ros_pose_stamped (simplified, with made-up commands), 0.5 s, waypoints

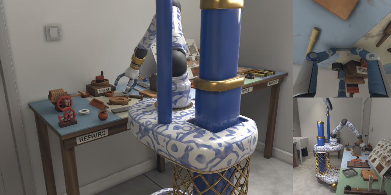R 591 -101 23, 37 21 -91, -3 98 21, 71, tips 0 -27 148, 27 18 148, -61 35 147. Base. Camera -728 720 442, 77 -57 -29, -60 -80 -3
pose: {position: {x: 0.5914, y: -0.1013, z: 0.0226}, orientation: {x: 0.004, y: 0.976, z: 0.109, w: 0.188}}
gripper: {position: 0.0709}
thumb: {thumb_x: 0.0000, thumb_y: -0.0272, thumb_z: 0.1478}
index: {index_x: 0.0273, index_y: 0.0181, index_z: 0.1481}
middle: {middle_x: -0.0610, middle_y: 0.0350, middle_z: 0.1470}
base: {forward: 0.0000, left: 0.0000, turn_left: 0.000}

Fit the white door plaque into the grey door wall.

pose: {position: {x: 0.5883, y: -0.1032, z: 0.0606}, orientation: {x: 0.007, y: 0.976, z: 0.109, w: 0.189}}
gripper: {position: 0.0559}
thumb: {thumb_x: 0.0000, thumb_y: -0.0225, thumb_z: 0.1466}
index: {index_x: 0.0248, index_y: 0.0131, index_z: 0.1472}
middle: {middle_x: -0.0608, middle_y: 0.0349, middle_z: 0.1471}
base: {forward: 0.0000, left: 0.0001, turn_left: 0.000}
